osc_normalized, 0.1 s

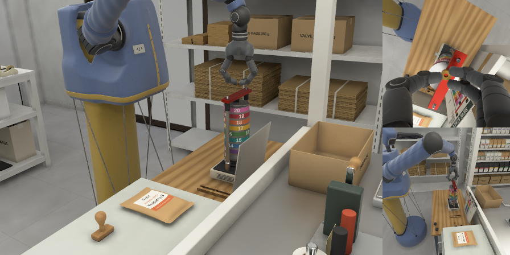R 705 -87 1144, -1 -1 -100, 93 36 -2, 10, tips 0 -19 160, 15 14 160, -15 13 160. Base. Camera 1410 -1474 1556, -53 77 -36, 83 55 -4

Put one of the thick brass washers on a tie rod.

[0.021, 0.021, 0.003, 0.000, 0.000, 0.000, 1.00, 0.000, 0.000, 0.000, 0.000, 0.000, 0.000, 0.000, 0.000, 0.000, 0.000, 0.000, 0.000]
